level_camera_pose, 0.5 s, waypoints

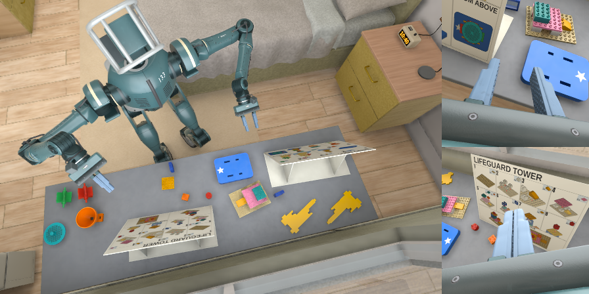R -401 838 174, 58 57 -58, -70 0 -71, 0. L 131 1079 519, 29 57 -77, -93 -1 -36, 39. Base. Camera 1256, -2 93 36, 100 2 0
R400710294558557442430500429000 L533770380529557423407499464039 B500500500

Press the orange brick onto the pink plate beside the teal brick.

R400710293558558442430499429005 B498498477
